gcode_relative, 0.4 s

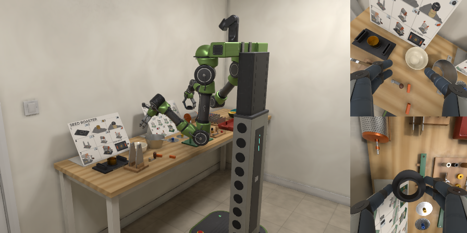R 700 -455 1005, -1 -11 -99, -99 -12 2, 62, tips 0 -40 145, 12 39 147, -12 39 147. L 493 320 1051, 56 13 -82, 39 -91 12, 66, tips 0 42 145, 12 -41 147, -12 -41 146. Base. Camera -838 1603 1560, 62 -75 -24, -77 -64 0

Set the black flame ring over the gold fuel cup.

T1 G91 G1 X-0.2 Y-0.6 Z-0.5 A0.0 B0.0 C0.0 S47.1
T2 G91 G1 X0.1 Y0.2 Z-0.1 A0.0 B0.0 C0.0 S66.1
M100 (base) -19.6 96.0 0.1
